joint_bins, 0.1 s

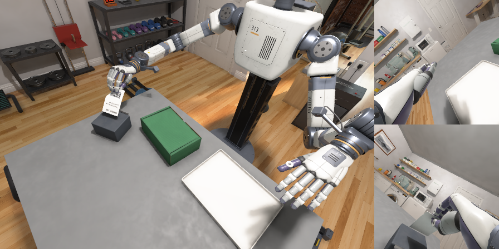R joints 28 51 -30 90 -49 7 106, 691 -298 180, 74 34 -58, 53 23 82, 0, tips 15 41 123, 21 51 125, 4 53 125, -12 48 121, -27 50 109. L joints 23 31 21 113 -136 92 169, 549 402 213, 25 -4 -97, -95 17 -26, 30, tips 55 -104 75, 27 -143 97, 4 -153 102, -18 -145 97, -40 -123 85. Torso joints 706. Base. Camera 930 329 655, -51 -45 -73, -72 69 8

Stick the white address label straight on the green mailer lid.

128 129 128 129 128 127 128 0 128 128 128 128 128 128 128 128 128 128 128 128 128 128 128 128 128 128 128 128 128 128 80 128 128 128 128 128 128 128 128 128 128 128 128 128 128 128 128 128 128 128
